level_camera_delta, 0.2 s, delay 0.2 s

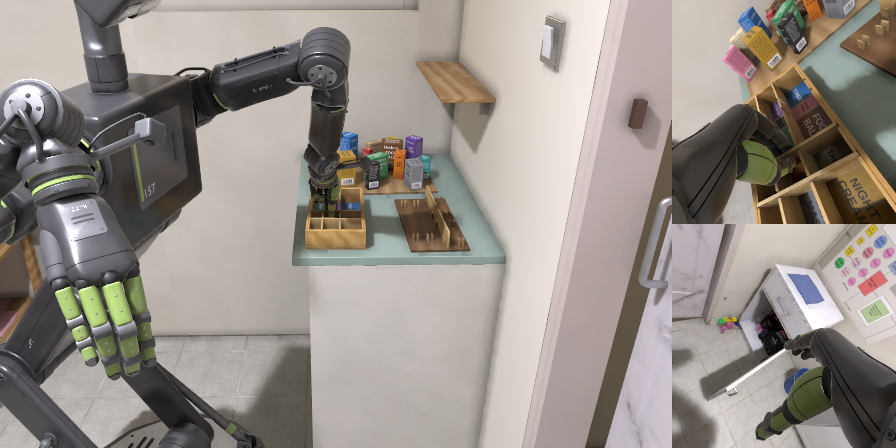R -219 365 490, -1 100 0, 59 0 -81, 96, tips 15 -12 123, 21 106 124, 4 106 125, -13 107 122, -28 104 102. L -10 659 1371, 3 100 2, -1 2 -100, 0, tips 14 -38 124, 20 -54 125, 4 -54 124, -10 -40 66, -21 -39 60. Base. Camera 708, 0 45 89, 100 0 0

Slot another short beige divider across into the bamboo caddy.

R500500500500500500500t500500500 L500504501500500500499t500493498i500504499m500503499r500500500l500500500 B500500500
